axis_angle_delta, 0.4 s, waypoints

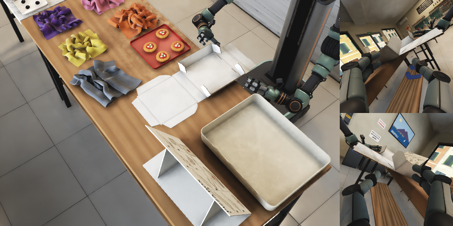R 437 -143 804, 41 89 21, 67 -45 59, 69, tips 0 -44 146, 12 42 147, -12 42 146. L 445 145 800, 40 -89 23, -67 -46 -59, 68, tips 0 43 146, 12 -42 147, -12 -42 147. Base. Camera 1364 824 2133, -32 -47 -82, -81 59 -3

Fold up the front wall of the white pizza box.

right position: 1.4 0.6 -0.9; rotation: 0.78 -0.30 -0.54 2.0; gripper: 6.9; thumb: 0.0 -0.1 0.0; index: 0.0 0.0 0.0; middle: 0.0 0.1 0.0
left position: 0.9 -0.4 -0.5; rotation: -0.81 -0.36 0.46 1.1; gripper: 6.9; thumb: 0.0 0.0 0.0; index: 0.0 0.0 0.0; middle: 0.0 0.0 0.0
base: 0.0 0.0 0.0
